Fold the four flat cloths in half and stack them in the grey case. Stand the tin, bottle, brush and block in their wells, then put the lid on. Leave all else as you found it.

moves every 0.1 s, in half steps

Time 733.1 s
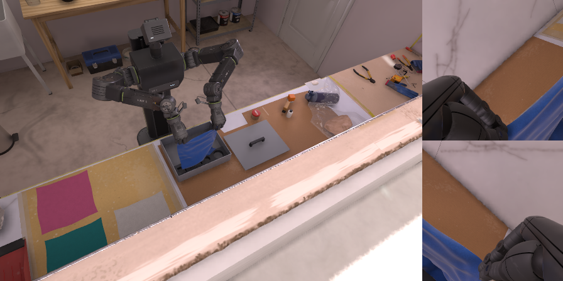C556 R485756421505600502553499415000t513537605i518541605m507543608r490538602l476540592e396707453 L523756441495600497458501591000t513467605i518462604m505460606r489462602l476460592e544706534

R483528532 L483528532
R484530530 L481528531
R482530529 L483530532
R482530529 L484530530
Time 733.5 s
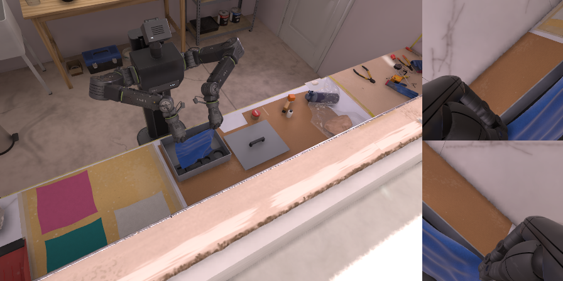C556 R483760425505600502553499415000t513537605i518541605m507543608r490538602l476540592e393706454 L521760445495600497458500591000t513467605i518462604m505460606r489462602l476460592e545705537

R482530529 L484530530
R484530530 L482530529
R484530530 L484530530
R484528530 L484530530
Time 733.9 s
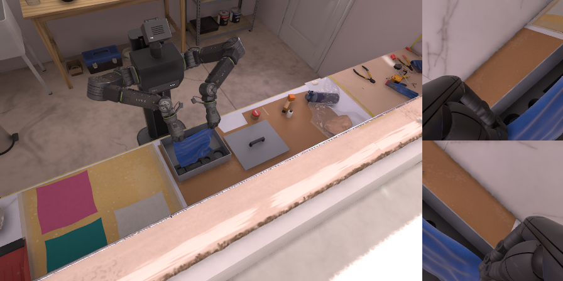C556 R480766430505600502553499415000t513537605i518541605m507543608r490538602l476540592e391707453 L518766451495600497458500591000t513467605i518462604m505460606r489462602l476460592e547706538

R483528532e496500500 L484530530
R483530532e496500500 L483530532
R484530530e497500501 L483530532
R484532530 L484530530e503502504
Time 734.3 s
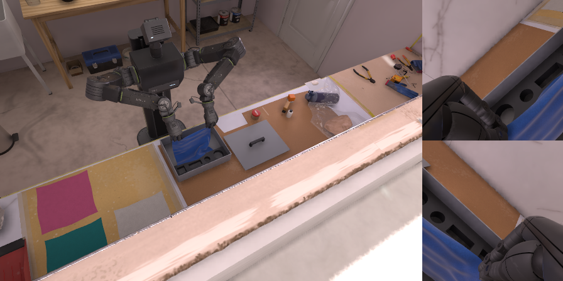C556 R478771435505600502553499415000t513537605i518541605m507543608r490538602l476540592e389707453 L515771455495600497458500591000t513467605i518462604m505460606r489462602l476460592e548707540

R485530528 L486530526e502502501
R486530526 L487530525
R489530521 L488530523
R490528519 L490528519
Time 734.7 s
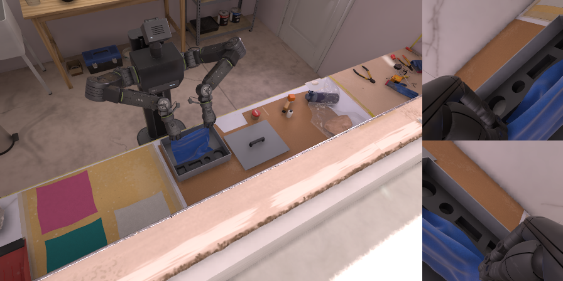C556 R476776439505600502553500415000t513537605i518541605m507543608r490538602l476540592e389708453 L513776459495600497458500591000t513467605i518462604m505460606r489462602l476460592e548707540

R492526516 L491526518
R492524514 L492524514
R494522511 L493522512
R495518509 L495518509
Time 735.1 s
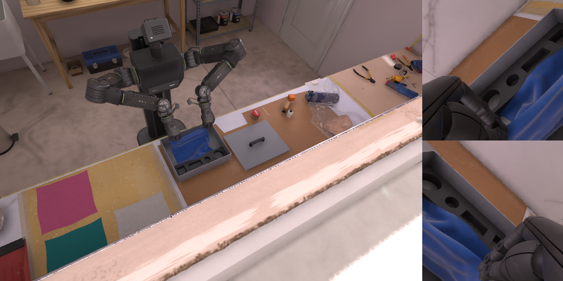C556 R474781441505600502553500415000t513537605i518541605m507543608r490538602l476540592e389709452 L512781462495600498458500591000t513467605i518462604m505460606r489462602l476460592e549709539

R496516507 L496514507
R496510507 L497510505
R495506504 L497506505
hold
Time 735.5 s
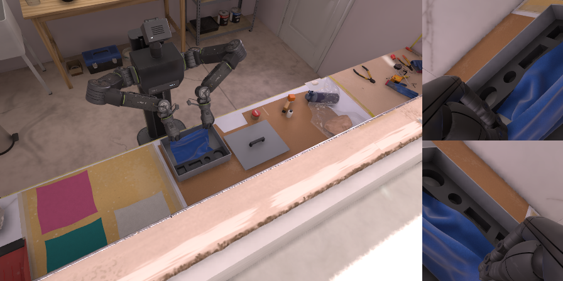C556 R474783442504600502553500415000t513537605i518541605m507543608r490538602l476540592e390710451 L512783462495600498458500591000t513467605i518462604m505460606r489462602l476460592e550710539

hold
R499500502
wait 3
R498494504 L498494504
R497490505 L497490505
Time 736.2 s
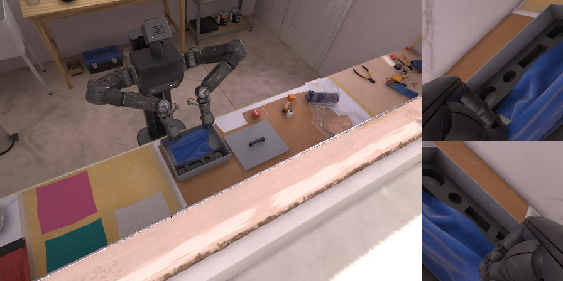C556 R474783442504600503553500415000t513537605i518541605m507543608r490538602l476540592e390710451 L512783463495600498458500591000t513467605i518462604m505460606r489462602l476460592e550710539

R495482509 L495482509
R494476511 L494476511
R493470512 L493470512e493482512
R493468512 L493468512
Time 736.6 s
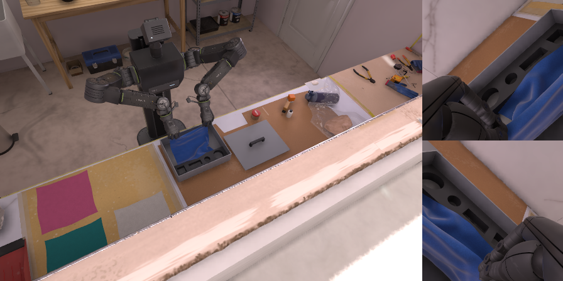C556 R473779444504600502553500415000t513537605i518541605m507543608r490538602l476540592e388709452 L511779464495600498458500591000t513467605i518462604m505460606r489462602l476460592e549708541

R493466512 L493468512
R494466511 L494466511
R494466511e491482513 L494466511
R494466511e492482514 L494466511
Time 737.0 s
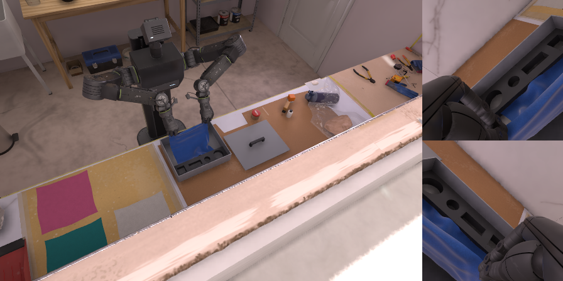C556 R472774445504600502553500415000t513537605i518541605m507543608r490538602l476540592e386706454 L510773466495600498458500591000t513467605i518462604m505460606r489462602l476460592e549706543

R494466511 L494466511
R495468509 L495468509
R496472507 L496474507
R497478505 L495480504
